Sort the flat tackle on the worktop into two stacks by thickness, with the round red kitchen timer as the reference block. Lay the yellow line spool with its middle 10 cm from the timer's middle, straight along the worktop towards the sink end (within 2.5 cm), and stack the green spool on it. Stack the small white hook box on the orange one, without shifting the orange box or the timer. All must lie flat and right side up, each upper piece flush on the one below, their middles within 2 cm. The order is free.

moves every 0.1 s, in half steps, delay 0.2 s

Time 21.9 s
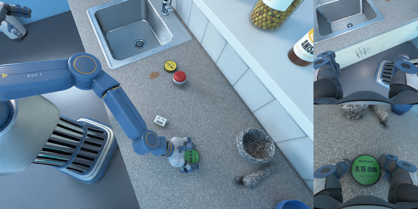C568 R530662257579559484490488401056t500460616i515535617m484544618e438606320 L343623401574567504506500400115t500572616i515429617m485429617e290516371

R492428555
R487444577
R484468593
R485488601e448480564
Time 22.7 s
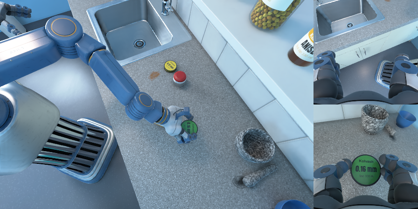C568 R527644284579559484490487401056t500460616i515535617m484543618e428590342 L343623401574567504506500400115t500572616i515429617m485429617e290516371

R483500605
R483500603
R483498603
R483498603
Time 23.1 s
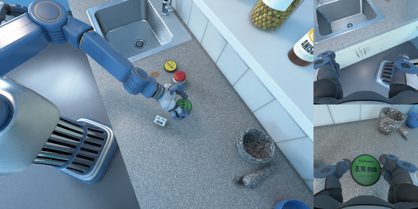C568 R523644307580558484489487401056t500460616i515535617m484543618e417584351 L343623401574567504506500400115t500572616i515429617m485429617e290516371

R483500605
R485500603
R485500603
R483500603
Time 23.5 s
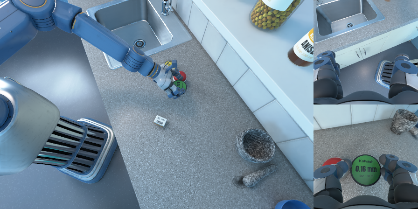C568 R520644330580558484489487401056t500460616i515535617m484543618e411575355 L343623401574567504506500400115t500572616i515429617m485429617e290516371

R483500605
R484508599
R486520587
R488534567t500506499m502489499e506538500
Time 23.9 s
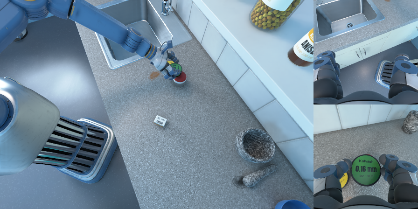C568 R517644354580558484489487401056t500460616i515535617m484543618e412566354 L343623401574567504506500400115t500572616i515429617m485429617e290516371

R491544545
R494544524
R499534510
R500522502
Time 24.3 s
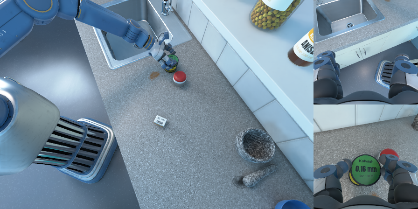C568 R515651369579558484489487401056t500460616i515535617m484543618e415573353 L343623401574567504506500400115t500572616i515429617m485429617e290516371

hold
hold
hold
hold
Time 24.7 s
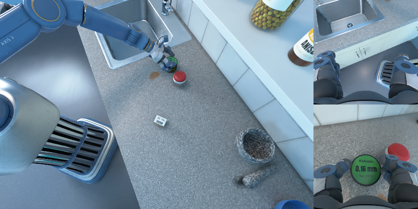C568 R514656370580558484489488401056t500460616i515535617m484543618e416578352 L343623401574567504506500400115t500572616i515429617m485429617e290516371

hold
R502498498
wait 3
R500506500
R500514500
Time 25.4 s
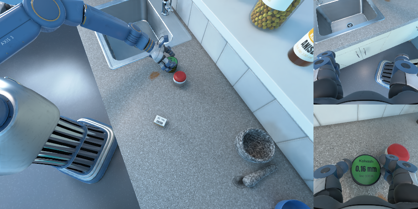C568 R515656370580558484490488401056t500460616i515535617m484543618e416577352 L343623401574567504506500400115t500572616i515429617m485429617e290516371

R500518498
R498516498
R498510500
R500504500t500504499m502492499
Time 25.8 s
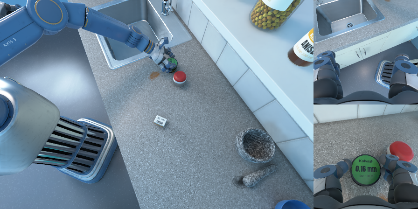C568 R515659370580559484490487401056t500460616i515535617m484543618e416580352 L343623401574567504506500400115t500572616i515429617m485429617e290516371

R500504500t500501500m501497500
Rt500499500m500501500
Rt500499500i500502500m499501500
Rt500498500i500503500m499502500
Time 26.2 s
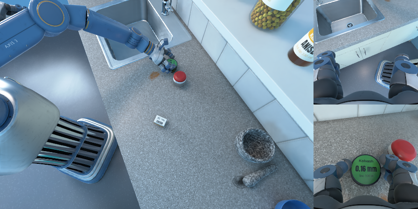C568 R515660370580558484490488401057t500459616i515535617m485544618e416581352 L343623401574567504506500400115t500572616i515429617m485429617e290516371

Rt500497500i500504500m499502500
Rt500493500i500508500m500506500
Rt500492500i500511501m500507500
Rt500494500m500504499
Ri500506500m500500499
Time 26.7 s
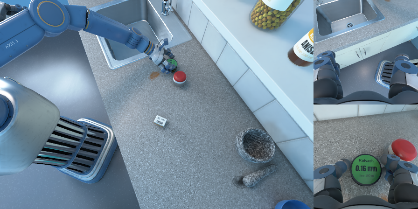C568 R515661370580559484490488401064t500456616i515539617m484547618e416581352 L343623401574567504506500400115t500572616i515429617m485429617e290516371

R500496498
R498482498m500498500
R494466500t500497500i500504500m500501500
R484450503t500492500i500509500m500507500
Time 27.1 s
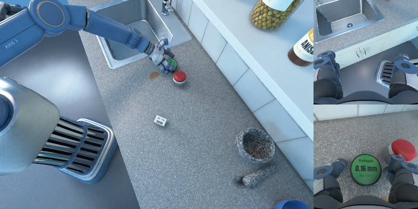C568 R515660370580558484490488401075t500450616i515547617m484550617e416581352 L343623401574567504506500400115t500572616i515429617m485429617e290516371

R472440504t500487500i500514500m500512500
R458436509i500511500
R451440509e447442520
R450448507
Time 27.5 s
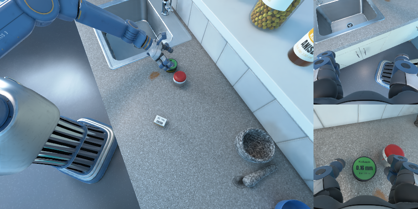C568 R511651371580558484490488401088t500444616i515554618m484554618e412571354 L343623401574567504506500400115t500572616i515429617m485429617e290516371

R454460507
R464470506
R476480504
R488490501
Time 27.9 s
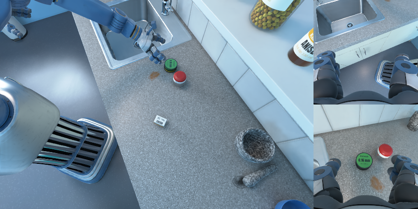C568 R501640373580558485490488401101t500437616i515561618m484561617e402560358 L343623401574567504506500400115t500572616i515429617m485429617e290516371

R496496500
hold
hold
hold
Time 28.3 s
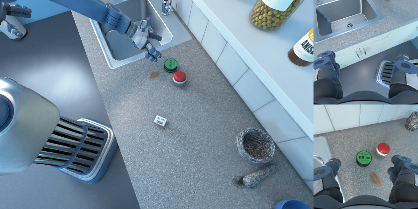C568 R497637374580558484490488401101t500437616i515561618m484561617e399557358 L343623401574567504506500400115t500572616i515429617m485429617e290516371

hold
hold
hold
hold
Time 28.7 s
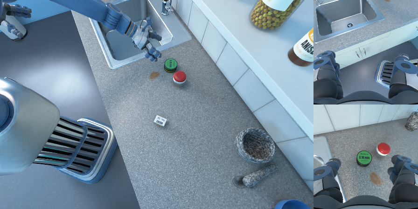C568 R498637374580558484490488401101t500437616i515561618m484561617e399557358 L343623401574567504506500400115t500572616i515429617m485429617e290516371

hold
hold
hold
hold
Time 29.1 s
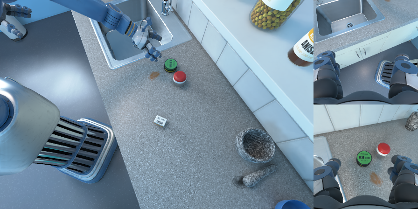C568 R498637374580558484490488401101t500437616i515561618m484561617e399557358 L343623401574567504506500400115t500572616i515429617m485429617e290516371

done
